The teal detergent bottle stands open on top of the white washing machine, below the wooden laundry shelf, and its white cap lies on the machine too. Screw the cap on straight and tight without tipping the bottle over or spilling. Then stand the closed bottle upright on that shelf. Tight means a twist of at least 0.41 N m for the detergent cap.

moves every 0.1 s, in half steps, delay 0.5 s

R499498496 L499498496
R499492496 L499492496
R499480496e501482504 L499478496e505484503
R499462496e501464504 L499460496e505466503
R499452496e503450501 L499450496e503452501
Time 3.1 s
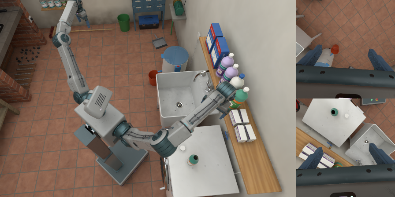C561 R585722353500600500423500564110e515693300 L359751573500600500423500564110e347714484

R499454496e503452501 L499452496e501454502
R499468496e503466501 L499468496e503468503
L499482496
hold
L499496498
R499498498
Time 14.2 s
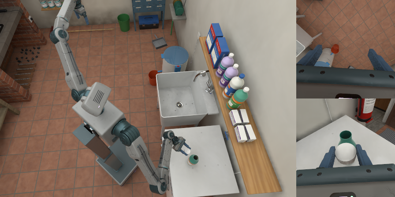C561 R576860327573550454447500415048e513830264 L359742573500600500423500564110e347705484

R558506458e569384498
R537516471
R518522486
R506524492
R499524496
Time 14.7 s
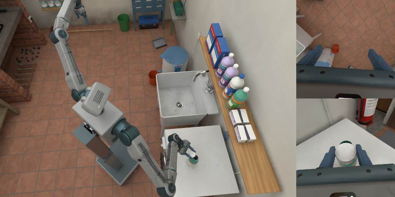C561 R586860319574550454447500415048e525813260 L359742573500600500423500564110e347705484

R499522496
hold
R499508498
hold
hold
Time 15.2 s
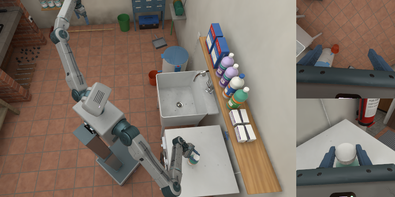C561 R593863315573550454446500416048e531802259 L359742573500600500423500564110e347706484

hold
hold
R499500498500500500540
R499500498500500500540
R499500498500500500540
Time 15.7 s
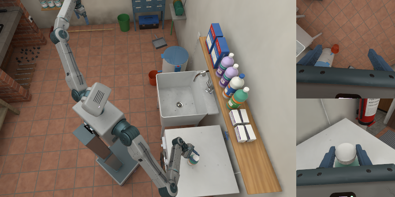C561 R593866315573550454447500415048e527808259 L359742573500600500423500564110e347706484

R499500496501500502540
R499500496501500502540
R499498498500500500539
hold
hold
R499498496
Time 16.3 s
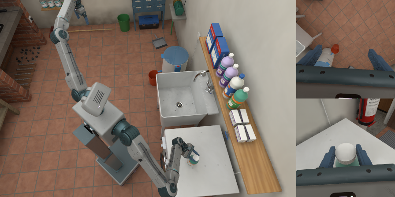C561 R593866315573550454447500415060e527809259 L359742573500600500423500564110e347706484

R501506496498498494500
R503516495494498489500
R504534492489500478500
R506546492482500472500
R505558490477500463500
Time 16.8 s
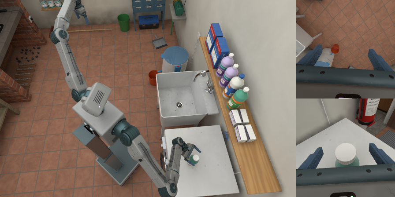C561 R593866315573550454447500415110e527809259 L359742573500600500423500564110e347706484

R505564490474500460500
R504564492474500458500
R503562495475500462500
R501550497479500467500
R499540498484498476460
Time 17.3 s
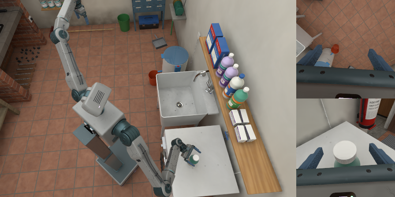C561 R594870314577541452447501415110e517823261 L359742573500600500423500564110e347706484

R499524498489498485460
R499512498495498491460
R499504498499500496500
hold
R499500498500500500460
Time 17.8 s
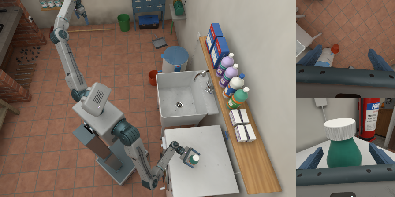C561 R595883313584512447446500416110e497848273 L359742573500600500423500564110e347706485

R499500496500500500460
R499500498500500500490
R499500498500500500490
R499500498500500500490
hold
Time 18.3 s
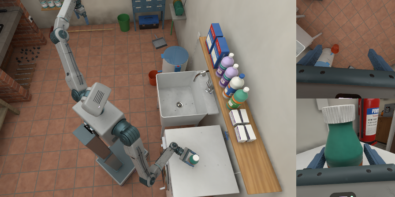C561 R595886313585503447447500415073e494852278 L359742573500600500423500564110e347706484

hold
hold
hold
hold
R499482496 L513506502503498495468
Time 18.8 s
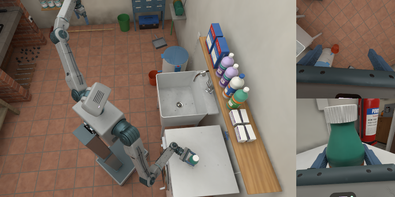C561 R595886313585503447447500415073e494852277 L359742573500600500423500564110e347706484

R498464501500498500500 L528518510504496488500
R499442517500490500500 L551536519508494479500
R498432539502480499500 L571550529511490469500
R494440565502468499500 L594566536512486460500
R491454583500460500500 L614574540513482451500
R490468596499454498500 L633578538514478447500
R489476601499450498500 L646578534513474443500
R485480602499450498500 L655578523513472443500
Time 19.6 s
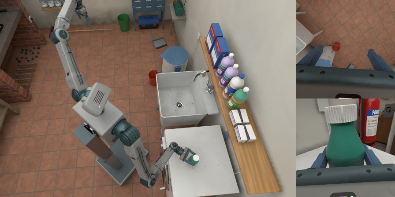C561 R595882313585503448448500415073e495850275 L363745574505600502422503563097e347706485

R483482602499448498500 L657576509512470441500
R481484603500448500500 L654576494513468443500
R479486604498448501500 L647576479513464443500
R476490605498448501500 L629576464513462445500
R476492605497450499500 L609574447514460447500
